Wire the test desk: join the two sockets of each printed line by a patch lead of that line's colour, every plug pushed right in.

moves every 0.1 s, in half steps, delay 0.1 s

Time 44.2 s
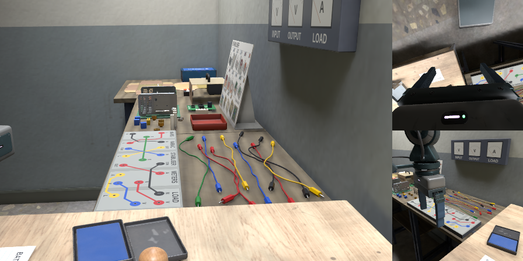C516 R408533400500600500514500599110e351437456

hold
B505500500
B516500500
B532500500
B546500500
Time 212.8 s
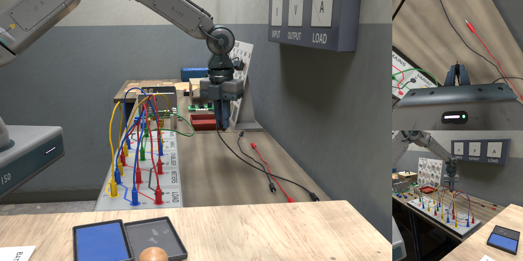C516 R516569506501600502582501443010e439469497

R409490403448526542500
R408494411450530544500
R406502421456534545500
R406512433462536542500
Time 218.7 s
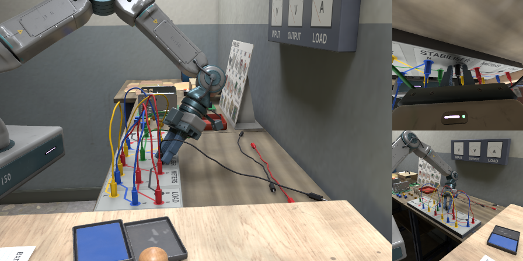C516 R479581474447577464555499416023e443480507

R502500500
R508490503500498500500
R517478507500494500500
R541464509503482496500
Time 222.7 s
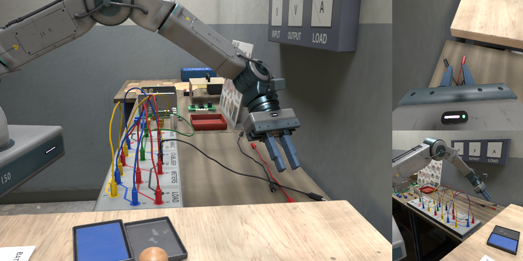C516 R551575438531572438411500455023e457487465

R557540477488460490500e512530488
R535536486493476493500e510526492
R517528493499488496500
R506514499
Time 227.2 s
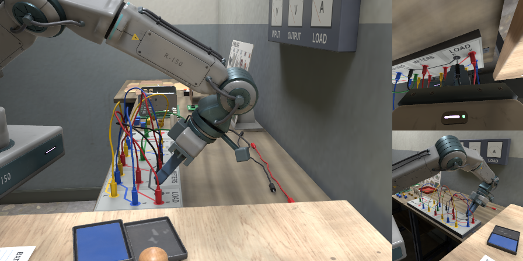C516 R482575431438577515476500403010e440490415

hold
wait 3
R500498498
hold
hold
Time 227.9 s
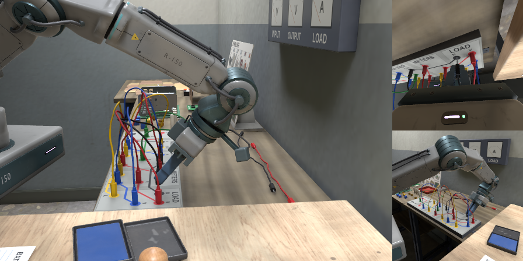C516 R482575430438577515476500403010e440490415

hold
R502502502500500500504
R500506502
R500510502
R500512502
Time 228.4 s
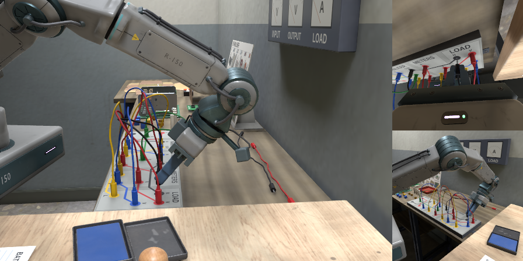C516 R482575430438577515476500403011e440490415

R500512502
R500510500
R500510500
R500514500
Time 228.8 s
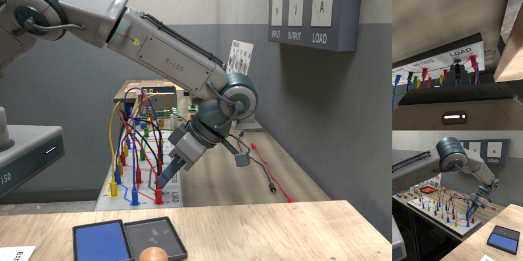C516 R482577431438577515476500403011e441491415

R498516500
R498518500
R498520500
R498522500
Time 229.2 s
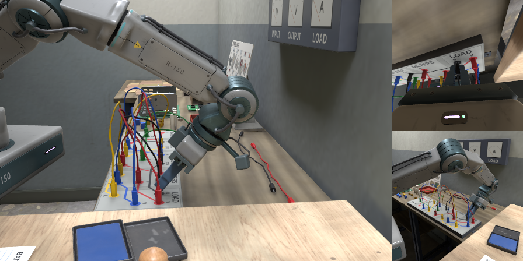C516 R482578431437576515476500403011e442492415

R498526500
R498530500498500498500
R498534500
R498538500
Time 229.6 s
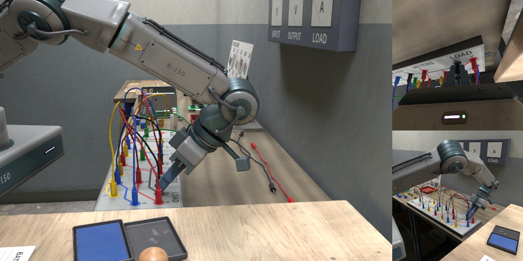C516 R482579431436576515476500403011e442493415

R502502498500500500500
hold
hold
hold
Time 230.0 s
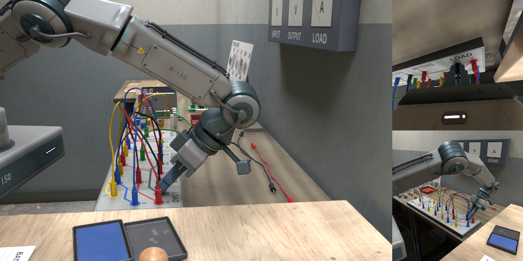C516 R482580431436575515476500403011e442494415

hold
hold
R502504498
R502510498
R502518498
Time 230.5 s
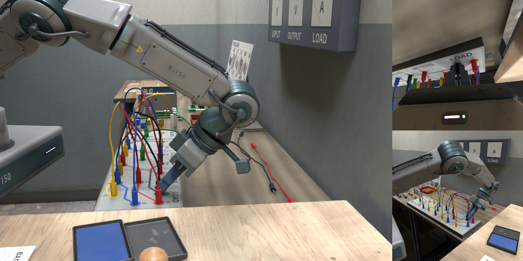C516 R482580431436575515476500403011e442494415

R502526498
hold
hold
R502528498499500496490
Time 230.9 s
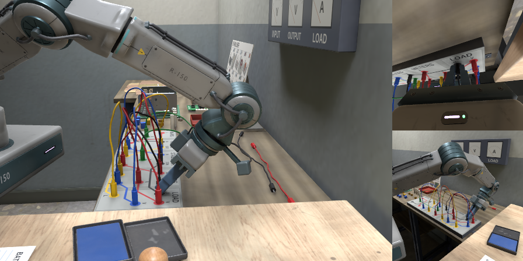C516 R483580431435574516476500403011e444495415

hold
R502530498
R502532498
hold
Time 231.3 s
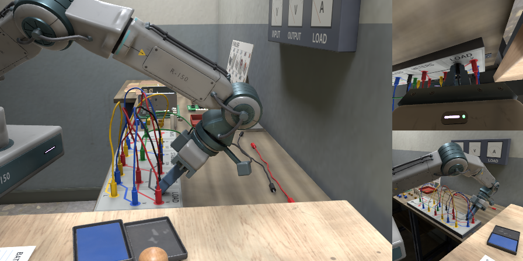C516 R483580431434574516476500403010e444495415

R502534498
hold
hold
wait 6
R504506499498500498500
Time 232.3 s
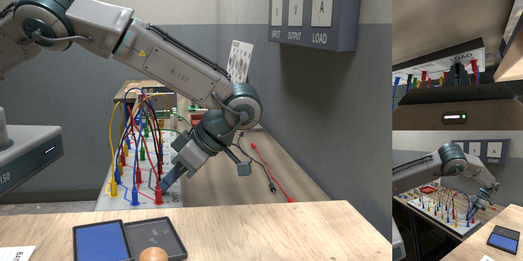C516 R483580431434574516476500403010e444496416

R502508498499500496513
hold
R500506500499500496500
hold
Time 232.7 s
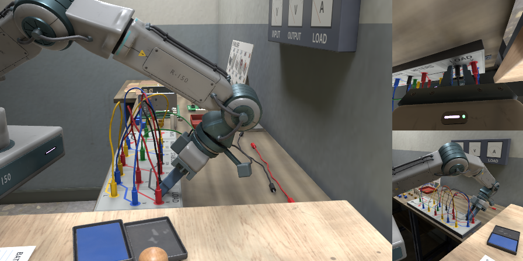C516 R483581430435575515476500403023e443495415

R502498500
R511490498
R521476497499504496500
R541458495496512487500
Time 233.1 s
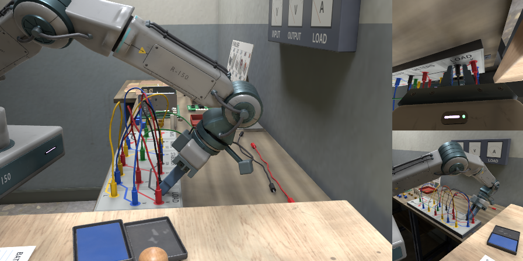C516 R484579430436576515476500403023e443494415

R562446492492520476500
R574452495484532461500
R578464497478542450500
R573476498471548444500
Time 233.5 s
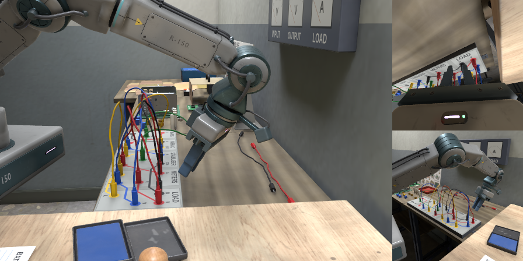C516 R498570429458589518458499409023e441488417

R571486498465548445500
R571494498460548450500
R573500498457546454500
R574508497455542458500
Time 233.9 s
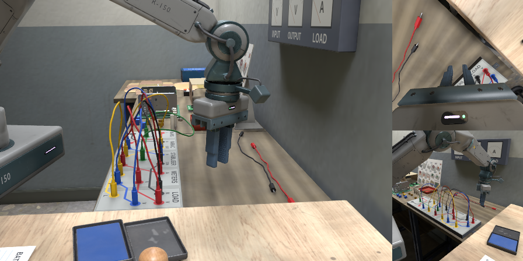C516 R513567429497600500429498430023e434473423

R572514494450536459500
R564520495448532463500
R557524498445530468500
R559526498442532472500
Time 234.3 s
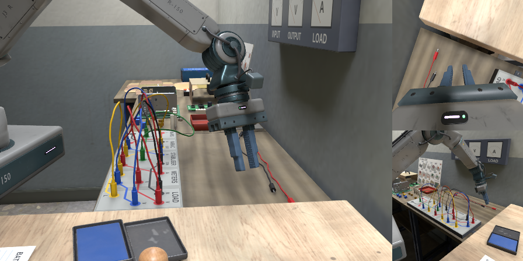C516 R527570428520591463413499451023e440468442

R563526499442536474500
R569526500450540481500
R569526500461542489500
R555532499480536497500
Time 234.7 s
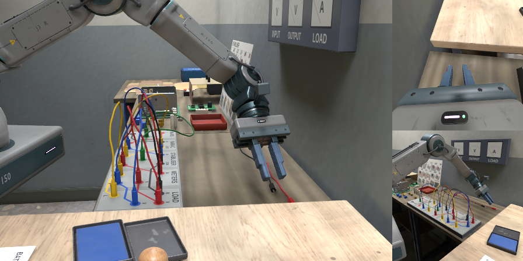C516 R541575427517568428403500477023e455483465

R538538501498528500500
R520536499504516501500
R508532499504506501500
R502518500
